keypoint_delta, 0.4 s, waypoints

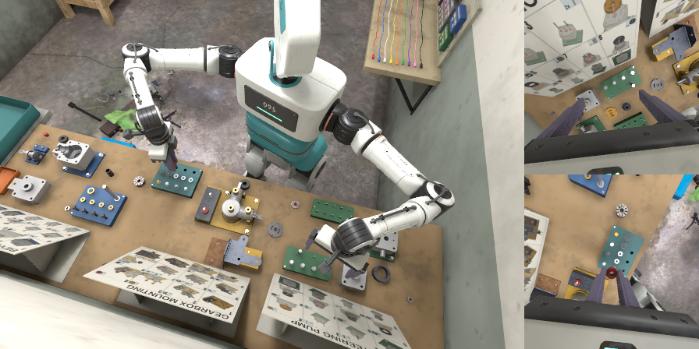R -302 909 523, 0 100 0, 2 0 100, 25. L 215 878 183, 0 100 0, -81 0 59, 128. Base. Camera 1090, 2 88 47, 100 -2 0

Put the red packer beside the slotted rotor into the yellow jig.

R615516443501499524500499475 L500500500500500500500500500 B500500500
